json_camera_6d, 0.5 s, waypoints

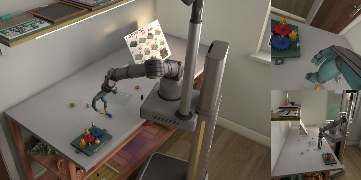R -195 108 1642, 12 89 44, -98 17 -7, 29, tips 12 18 105, 20 60 106, 6 60 105. Base. Camera 1110, 0 -82 -57
{"arm": {"position": [-0.195, 0.108, 1.642], "rotation": [0.133, 0.426, -0.895, -0.983, 0.169, -0.066], "gripper": 0.029, "thumb": [0.012, 0.018, 0.105], "index": [0.020, 0.060, 0.106], "middle": [0.006, 0.060, 0.105]}, "base": [0.000, 0.000, 0.000]}

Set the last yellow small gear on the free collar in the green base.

{"arm": {"position": [-0.093, -0.003, 1.782], "rotation": [-0.136, 0.392, -0.910, -0.975, 0.108, 0.193], "gripper": 0.030, "thumb": [0.012, 0.019, 0.105], "index": [0.020, 0.060, 0.106], "middle": [0.005, 0.061, 0.105]}, "base": [0.000, 0.000, 0.000]}
